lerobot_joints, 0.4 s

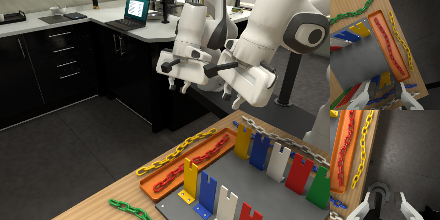R joints 34 7 8 122 -13 29 -152, 535 53 152, 35 19 -92, 40 -92 -4, 30. L joints 46 -31 -37 142 -23 47 -170, 526 307 231, 31 -8 -95, -23 -97 0, 30. Camera 947 726 570, -40 -74 -54, -88 48 -2
{"right_j1.pos": 33.7, "right_j2.pos": 6.7, "right_j3.pos": 7.8, "right_j4.pos": 122.4, "right_j5.pos": -12.6, "right_j6.pos": 28.6, "right_j7.pos": -152.0, "right_grip.pos": 37, "left_j1.pos": 46.0, "left_j2.pos": -31.2, "left_j3.pos": -37.0, "left_j4.pos": 141.6, "left_j5.pos": -23.5, "left_j6.pos": 47.4, "left_j7.pos": -169.7, "left_grip.pos": 38}

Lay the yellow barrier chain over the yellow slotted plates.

{"right_j1.pos": 42.6, "right_j2.pos": 9.1, "right_j3.pos": 2.1, "right_j4.pos": 126.2, "right_j5.pos": -44.2, "right_j6.pos": 17.1, "right_j7.pos": -117.8, "right_grip.pos": 37, "left_j1.pos": 49.4, "left_j2.pos": -14.6, "left_j3.pos": -39.5, "left_j4.pos": 134.5, "left_j5.pos": -20.3, "left_j6.pos": 32.9, "left_j7.pos": -162.9, "left_grip.pos": 38}
